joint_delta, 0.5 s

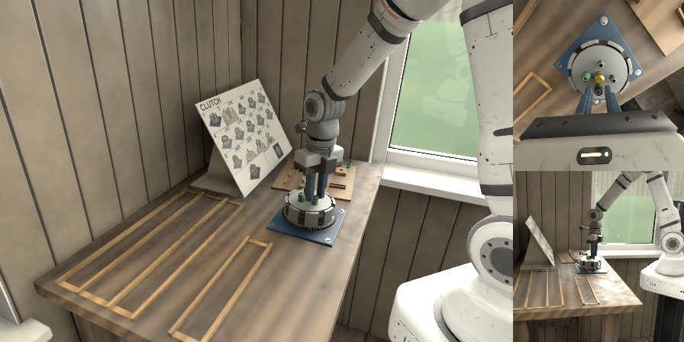R joints 77 18 124 0 38 3, 153 -408 94, 0 0 -100, -99 -17 0, 23. Torso joints 504. Base. Camera 540 220 507, -31 -84 -44, -94 34 1

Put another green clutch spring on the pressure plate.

R580537384495580327503 B500500500
